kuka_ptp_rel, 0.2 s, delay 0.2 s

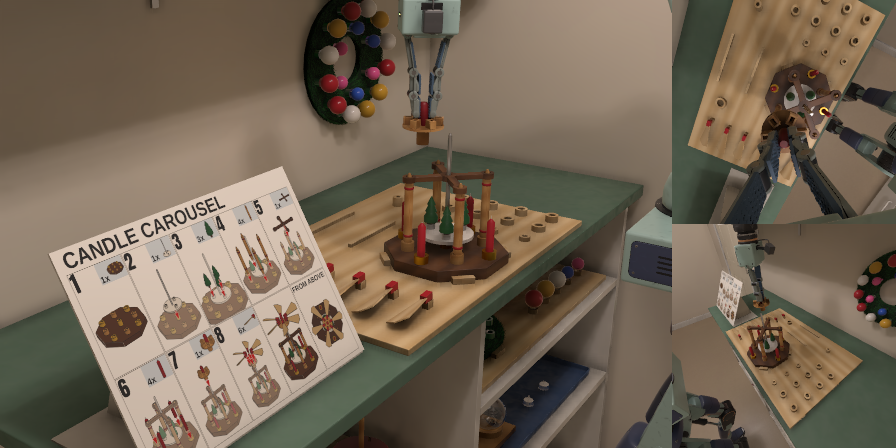R joints -9 15 0 95 0 69 60, 492 79 304, 1 1 -100, -77 -64 -2, 14. Torso joints 415. Base. Camera -272 1395 649, 55 -76 -35, -81 -59 0

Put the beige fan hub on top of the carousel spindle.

PTP_REL {A1 0.85, A2 -1.61, A3 -0.56, A4 1.81, A5 0.07, A6 -0.22, A7 -1.43}
GRIP(0.0)
